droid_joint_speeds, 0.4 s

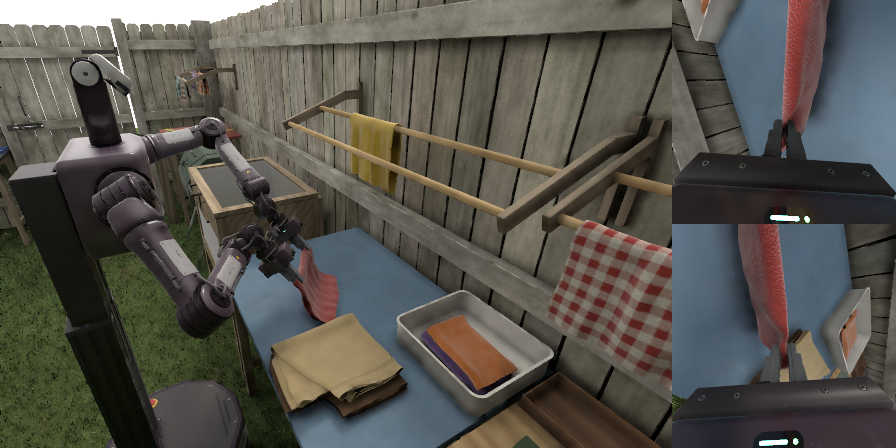R joints 27 48 -68 121 50 -92 -42, 474 -216 157, 55 -32 -77, 66 -39 64, 10. L joints 99 15 -126 94 -28 -24 44, 577 -41 157, 55 -33 -77, -66 38 -64, 6. Torso joints 808. Base. Camera 142 -1091 811, 43 79 -44, 88 -48 -1

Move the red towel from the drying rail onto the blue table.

[0.17, 0.04, -0.38, -0.04, -0.06, 0.07, 0.34, 0.94, -0.14, 0.08, -0.01, 0.06, 0.09, -0.16, -0.12, 0.96, -0.002, 0.000, 0.000, 0.000]
